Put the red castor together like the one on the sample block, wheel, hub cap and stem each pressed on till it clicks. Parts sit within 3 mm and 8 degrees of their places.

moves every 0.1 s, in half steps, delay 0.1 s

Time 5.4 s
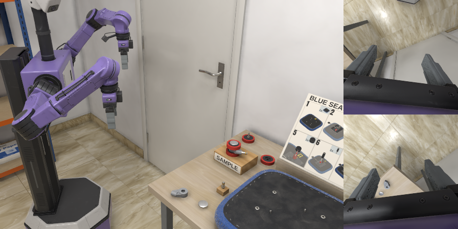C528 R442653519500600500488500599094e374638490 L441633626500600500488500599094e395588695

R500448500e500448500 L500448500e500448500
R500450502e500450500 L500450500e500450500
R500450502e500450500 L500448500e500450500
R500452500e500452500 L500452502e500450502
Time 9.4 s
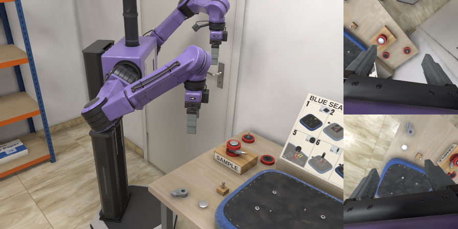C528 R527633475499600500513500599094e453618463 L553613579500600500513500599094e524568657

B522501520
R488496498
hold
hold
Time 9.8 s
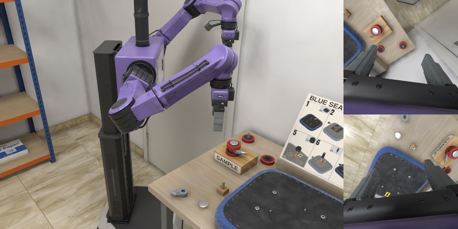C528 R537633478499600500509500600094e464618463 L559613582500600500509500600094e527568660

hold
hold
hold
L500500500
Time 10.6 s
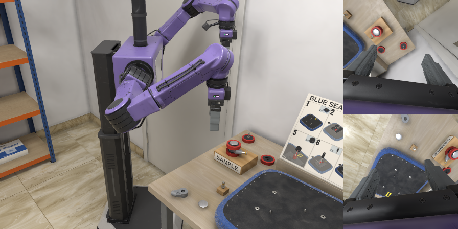C528 R535633477500600500509500600094e463618463 L558613582500600500510500600094e527568659

hold
R492524514500496500462
R484552530500494500500
R476590552500490500500
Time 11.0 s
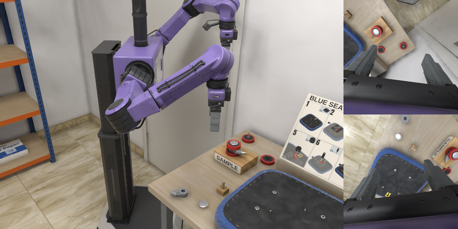C528 R535637479500600500508500600061e462621463 L558613582500600500509500600094e527568659

R472610566500490500500
R466626570500490500500
R458630566500490500500
R450634552502490500500
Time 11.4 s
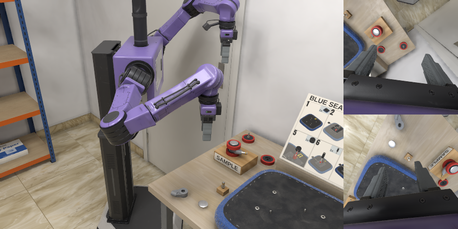C528 R529658491500600500502500600056e455634464 L558613582500600500509500600094e527568659

R444634536502490500500
R438636518500490500500
R432634502500490500500
R428632486500490500500
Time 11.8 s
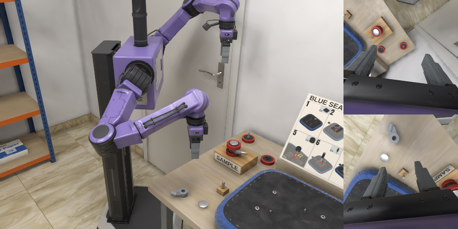C528 R518683495500600500495500600056e440649473 L558613582500600500509500600094e527568659

R428628476500490500500
R434620472498490500500
R442606474498492500500e428506560
R460584482498492500500e452488532
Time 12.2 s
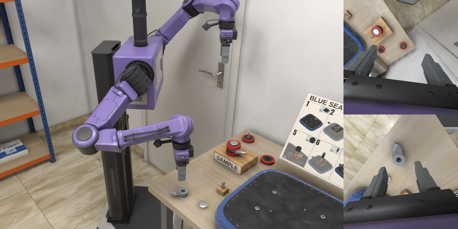C528 R506705491500600500489500599056e423655487 L558613582500600500509500600094e527568659

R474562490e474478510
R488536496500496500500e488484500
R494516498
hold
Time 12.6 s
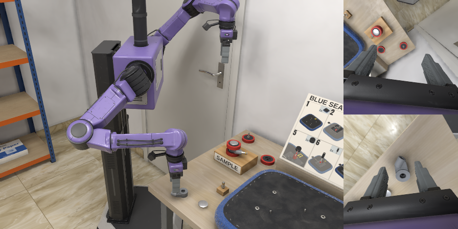C528 R503713489500600500487500599056e419652488 L558613582500600500509500600094e527568659

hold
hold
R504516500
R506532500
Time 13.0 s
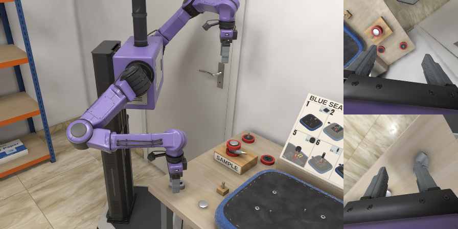C528 R503714489500600500486500599056e419652488 L558613582500600500509500600094e527568659

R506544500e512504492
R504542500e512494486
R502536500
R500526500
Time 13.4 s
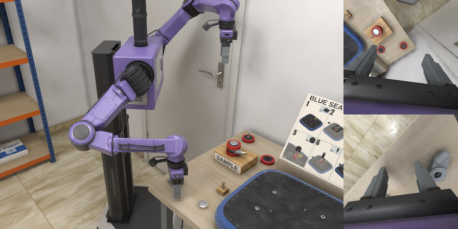C528 R504721489500600500486500599056e421653487 L558613582500600500509500600094e527568659

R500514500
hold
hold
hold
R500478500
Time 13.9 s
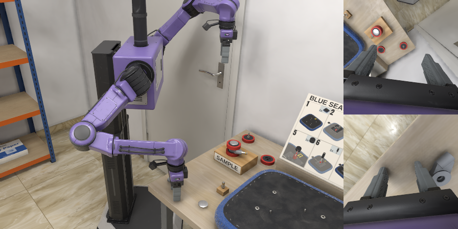C528 R504724489500600500486500599056e421653487 L558613582500600500509500600094e527568659

R500458506500502502500
R498442532498510512500
R496446562498520522500
R494462584500526528500
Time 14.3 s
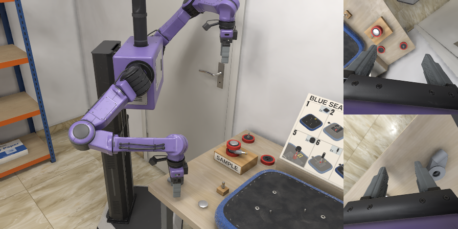C528 R504716492496600500490500599056e424650483 L558613582500600500509500600094e527568659

R492480588500526530500e572512458
R492496574500522526500e564528478
R492506556500518522500e548540496
R490522532e520538512
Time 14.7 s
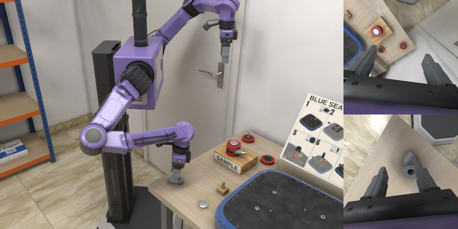C528 R502713506480598501505500600056e435654477 L558613582500600500509500600094e527568659

R490536516502506506500e496538526
R488542504e484530530
R490540502
R492532500
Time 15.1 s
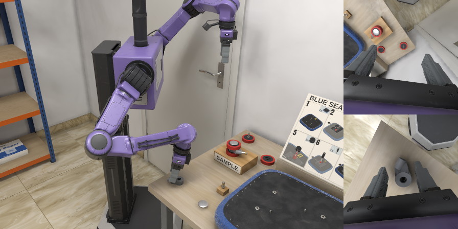C528 R500719509475597502509500600056e434659482 L558613582500600500510500600094e527568659

R494524502
R496514500
hold
hold
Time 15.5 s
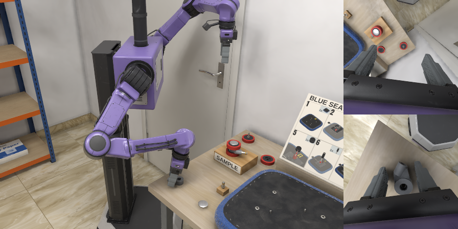C528 R499723509476597502509500600056e433660483 L558613582500600500509500600094e527568659

hold
R500500500500500500460 L500500500500500500462
R500500500500500500460
R500500500500500500460
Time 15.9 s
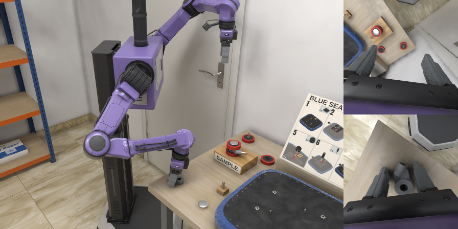C528 R499723509476597502509500600035e433660483 L558613582500600500509500600076e527568659

R500500500500500500490
R500496500500500500490 L500500498500498502500
R504478498506498496490 L498504492498488512500
R508456492516496490500 L498510482498474524500
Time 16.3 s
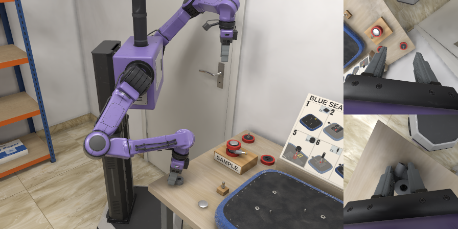C528 R499722509476597503508499600030e433660483 L558613581498600500508500600056e527569659

R518432474534494478500 L500520462496458540500
R526416452548492468500e444492536 L504528444496446552500
R534408430558490462500e454480520 L508536424494438560500
R540404418560488458500e480466492 L512540414494436560500
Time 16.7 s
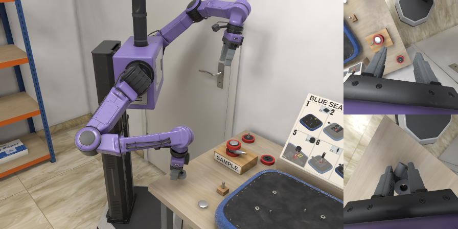C528 R503708502492596527501473596030e424658488 L558617573471595493477501597056e534577649

R548398420560488458500e506468474 L512546404492436560500
R558390428560488456500 L510548400492436560500
R566384450562488456500 L504548398492436560500
R574380474564488456500 L498548396492436560500
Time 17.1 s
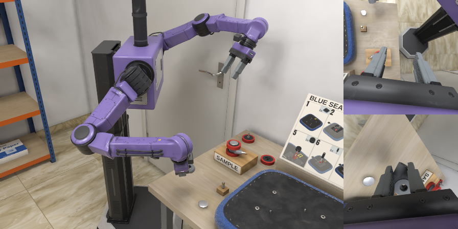C528 R513689489512579561483441579030e427654483 L560625555444578472443488581056e540592637

R582378506566488456500 L490548394492436560500
R586378532566488456500 L484548394492434562500
R586384560566488456500e570538492 L478546396492434562500
R582390574564488456500e558524490 L472542400492434562500
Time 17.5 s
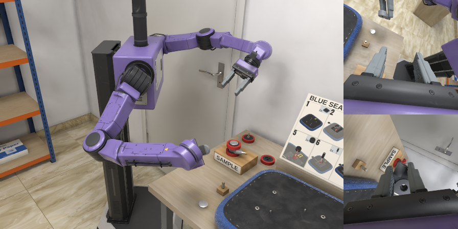C528 R527668493522544587460423549030e440659479 L557634536435554446424465555056e544608635

R570404578560490460500e544512490 L468538404492434560500
R556420568554492464500e534506492 L466534408492434560500e514596538
R538442550542494472500e524504494 L470528418492438556500e508598532
R526460532532496478500e516498494 L478520430492446550500e500588522
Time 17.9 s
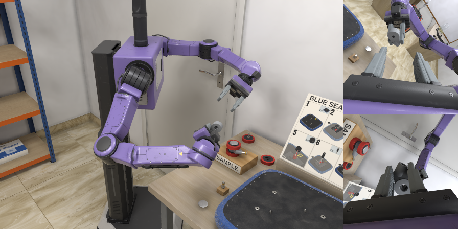C528 R538654504522512597441422523030e446660478 L552641521444532423425441530056e547619639

R514478516518498488500e508498496 L486514448494458538500e496566514
Re504498498 L492508464496468526500e494552508
L496504480496482514500e494536506
L498500492e498514502
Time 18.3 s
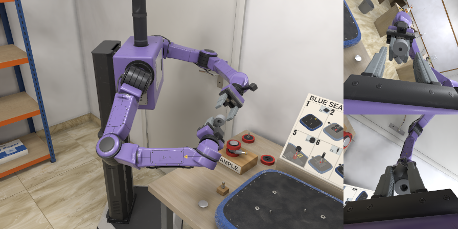C528 R540651507522499598436425514030e448660477 L550643512460518410435425514056e546634641

L500498498498498502500e498506502
Le500500502
hold
hold
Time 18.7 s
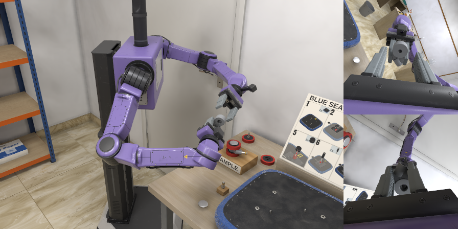C528 R540651507522499598436425514030e448660477 L550643511461517409436425514056e546634641

hold
L490504486498498500500
L482510468496496500500
L478512456
L480510456
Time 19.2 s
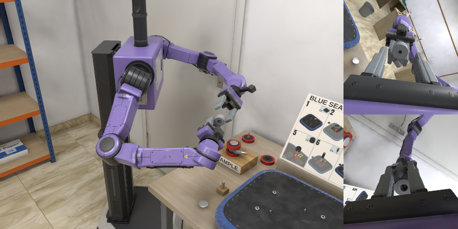C528 R540651507522500598436425514030e448660477 L548644508462515409436425514056e545636638

R500500500 L486506464500498498500
L490504474
L494502488
L498500496
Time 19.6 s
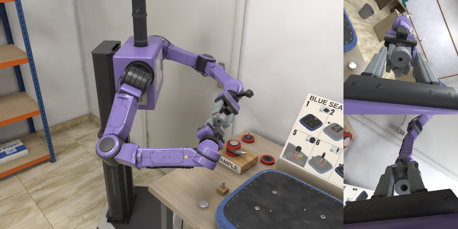C528 R540651507522500598436425514030e448660477 L545645502463515408435425514056e543636633

hold
hold
L500500500500500500460
L500500500500500500460
L500500502500500500460
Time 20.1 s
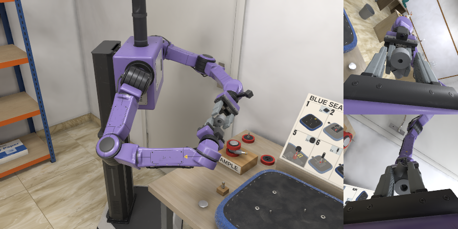C528 R540651507522500598436425514030e448660477 L545646501463515408435425514038e543636633

L500500502500500500490
L500500502500500500490
L500500500500500500490
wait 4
R500500500500500500540
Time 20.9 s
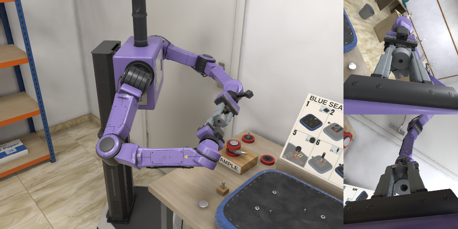C528 R540651507522500598436425514030e448660477 L545646501463515408435425514037e543637633

R500500500500500500540
R500500500500500500538
hold
hold
hold
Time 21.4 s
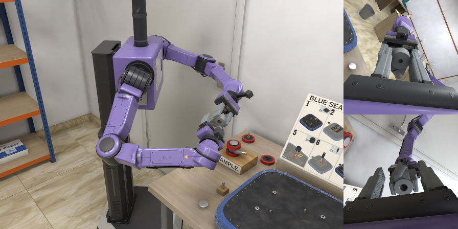C528 R540651507522500598436425514070e448660477 L545646501463515408435425514037e543636633

hold
hold
R498500494498500498500e498486492 L506500514502500500500
R496502480492496498500e500464478 L520502538508500498500
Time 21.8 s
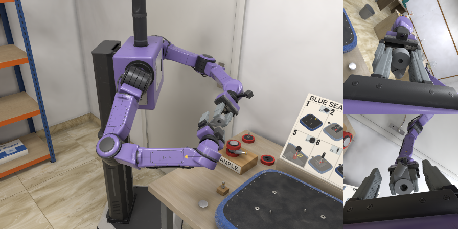C528 R540651507521500598436425514086e448660476 L545646502463516408435425513037e543636633

R502502492476490494500e510442464 L548518564522498494500
R512498534454482492500e528418452 L580544580538498488500
R526492584438476488500e544396446 L604568586550496484500
R534486616436474488500e560366444 L616580584554496482500
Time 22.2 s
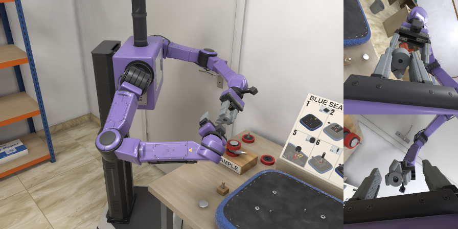C528 R542651511513521597431432524086e452647469 L557652514466535413431428499037e547628641

R544486628440476488500e582336452 L618582584554496482500
R554492632444478488500e608306472 L612584586550498482500
R566506626448480490500 L606586592548496482500
R578520620450482490500 L598590602548496484500
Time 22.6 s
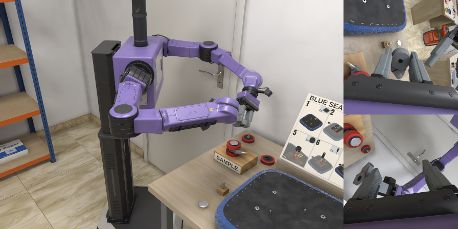C528 R551649533502554584422448535086e470614463 L577667529473563427424440476037e547621639

R590536608450482490500 L586590612548496484500
R600552594452482488500 L574590620548496484500
R606570576454482488500 L558590626548498484500
R610584558456484488500 L546588632548498484500
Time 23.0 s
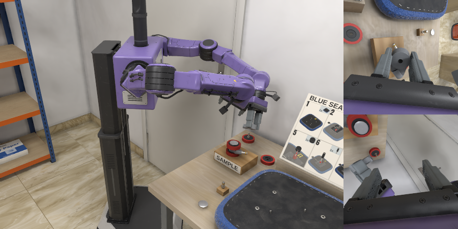C528 R567658551496577564415464538086e499590479 L591683550481583448420456459037e547619640

R610594540456484490500 L534586638550498484500e506478532
R610602524458486490500 L524586642552496482500e506472532
R606610510458486490500 L516584638552496484500e500470524
R602616498460486490500 L512578624550496484500
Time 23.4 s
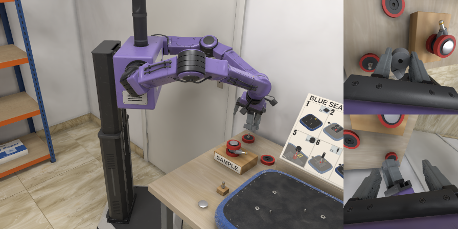C528 R584673556494589544410476536086e516589495 L596697572490595471418476449037e548617645

R598622484460486490500 L512566600544498486500
R592626474460486488500 L510554572536498488500
R580624468462486488500 L508538544526498492500
R566614466464486490500 L504520520
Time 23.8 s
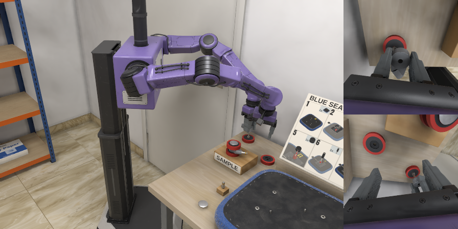C528 R603698553496598518405491530086e534606519 L598709589499600497418498443037e548615645

R550596468468488492500 L500506506506500498500
R536574474474492492500
R522548482482494494500
R512524488
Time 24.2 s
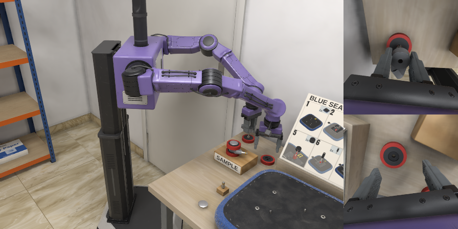C528 R610712549499600503403498525086e537619528 L598710590500600500418500443037e548615644

L500500500
hold
hold
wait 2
R502516494 L502508500498500498500
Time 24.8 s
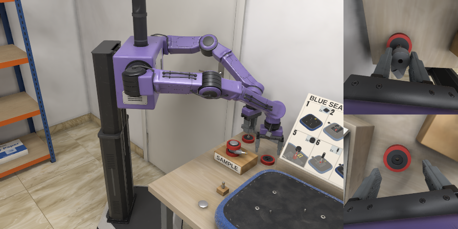C528 R611713548500600500403500524086e537622530 L598710590500600500418500443037e548615644

R504532488500502498500 L506518500498502496500
R504546484 L506528500
R506544486 L504532500
R504536490 L502532500
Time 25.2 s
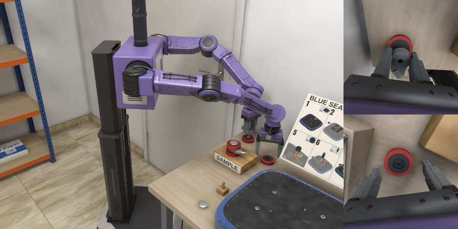C528 R611718547501600500403500525086e537626531 L599713590501600499417500444037e548617644

R502524494 L500532500
R500512496 L500526500
L500520500
hold
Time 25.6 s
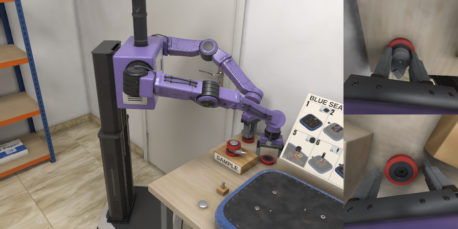C528 R612723545501600500403500525086e536632533 L599718590501600499417500444037e548621643

R500500500
hold
hold
R500500500500500500460 L500500500498500500518
R500500500500500500460
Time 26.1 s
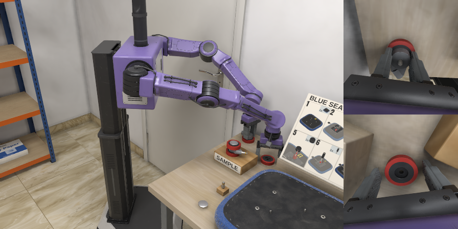C528 R612723545501600500403501525086e536633533 L599720590501600499417501444039e548622643

R500500500500500500460
R500500500500500500490
R500498502500500500490 L498494502
R498482504500498500490 L498470502
R500462510500496500500 L494440498500496500500
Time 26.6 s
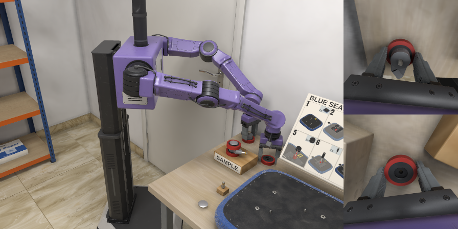C528 R612723545501600500403501525062e536632532 L599719590501600498417500444055e548621644

R502440524500490500500 L468418486498484496500
R500428540500486502500 L432416474494470490500
R502422554500484502500 L394436462492458488500e484392522
R502424560500484500500 L368460462490454486500e476398504
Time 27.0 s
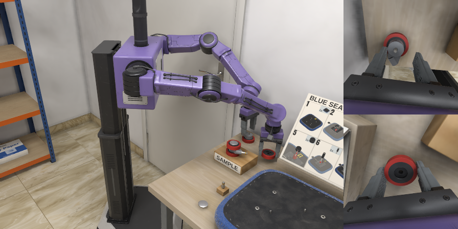C528 R612713550500600500402500519062e537623533 L592706587506600496424502435055e547605648

R500430568500484500500 L356480486490452488500e468402498
R496438572500484500500 L362488524490450486500
R490448580500482502500 L388492576490448486500
R484460586500482500500 L418496616490450486500
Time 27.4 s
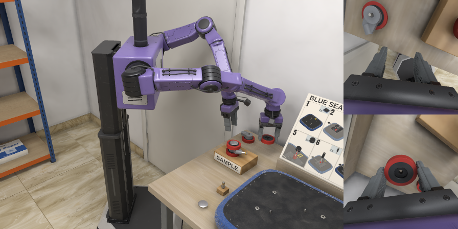C528 R612702560500600500401500510062e537617536 L571702585515599494444503417055e542592648

R476478588500480500500 L448502632490456488500
R468496588500480500500 L468508624492460490500
R462516582500480502500e494490536 L480514596494466492500
R458530574500480502500e494496536 L488516566496472494500
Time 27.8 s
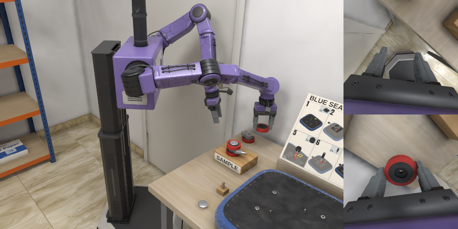C528 R608697576500600500400500498062e537613543 L559702606526596493469501405055e536579655

R458542562500482500500 L492514536496482496500
R462544550502484500500
R472536538502486500500
R482528526502488500500
